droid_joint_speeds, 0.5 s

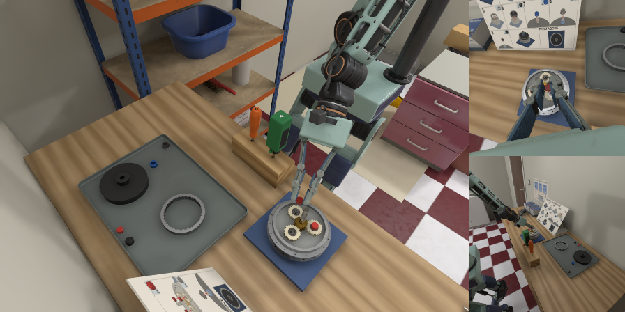R joints -67 22 -49 136 -37 -22 -134, 515 201 153, 66 27 -70, 37 -93 -1, 14. Torso joints 375. Base. Camera 874 339 697, -46 -45 -77, -72 69 2

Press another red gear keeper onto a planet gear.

[0.03, 0.23, 0.02, 0.02, 0.12, -0.23, -0.02, 1.00, 0.000, 0.000, 0.000, 0.000]
